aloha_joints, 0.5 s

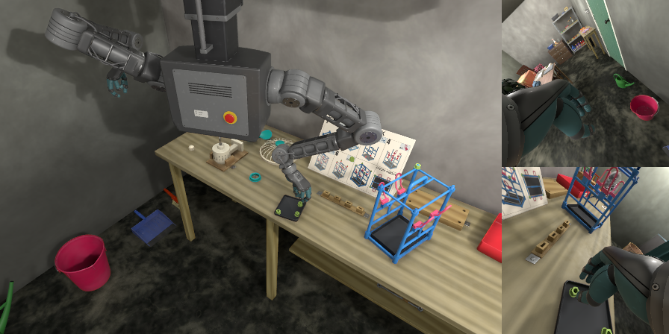R joints 31 59 -110 129 -147 99 29, 82 -297 58, 1 0 -100, -45 -89 0, 24, tips 15 27 124, 24 66 125, 6 66 125, -10 40 66. L joints 43 144 -54 140 108 -101 166, 113 522 453, -1 1 -100, 95 -30 -1, 26, tips 15 -26 124, 24 -68 126, 6 -67 125, -10 -40 66. Torso joints 515. Base. Camera -968 -420 1078, 74 25 -63, 29 -96 -3
[0.745, 2.520, -0.942, 2.448, 1.883, -1.762, 2.893, 0.28, 0.015, -0.026, 0.124, 0.024, -0.068, 0.126, 0.006, -0.067, 0.125, -0.010, -0.040, 0.066, 0.548, 1.021, -1.920, 2.253, -2.559, 1.732, 0.514, 0.25, 0.015, 0.027, 0.124, 0.024, 0.066, 0.125, 0.006, 0.066, 0.125, -0.010, 0.040, 0.066, 0.515, 0.000, 0.000, 0.000]

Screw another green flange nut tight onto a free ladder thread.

[0.744, 2.520, -0.941, 2.448, 1.883, -1.762, 2.893, 0.28, 0.015, -0.025, 0.124, 0.024, -0.068, 0.126, 0.006, -0.068, 0.125, -0.010, -0.041, 0.065, 0.538, 0.988, -1.916, 2.193, -2.558, 1.706, 0.505, 0.25, 0.014, 0.027, 0.124, 0.024, 0.066, 0.125, 0.006, 0.066, 0.125, -0.010, 0.040, 0.067, 0.515, 0.000, 0.000, 0.000]
